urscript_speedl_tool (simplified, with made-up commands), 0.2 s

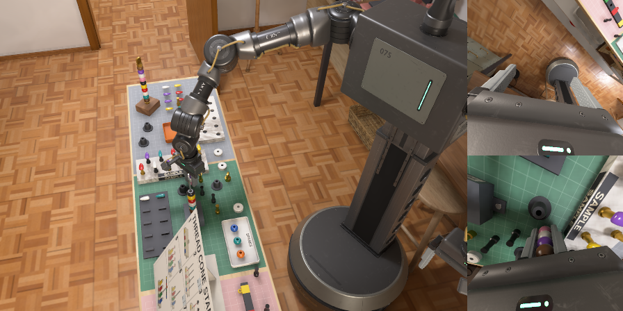R -154 1137 912, 0 100 0, -73 0 68, 25. L 424 758 347, 0 100 0, -63 0 78, 110. Camera 1160, 0 74 67, 100 0 0

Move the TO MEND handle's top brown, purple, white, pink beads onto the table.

right: speedl(in_tool([0.001, 0.001, 0.025, 0.00, 0.00, 0.00]), a=5)
right: rq_move(255)
left: speedl(in_tool([0.000, 0.000, 0.000, 0.00, 0.00, 0.00]), a=5)
left: rq_move(0)
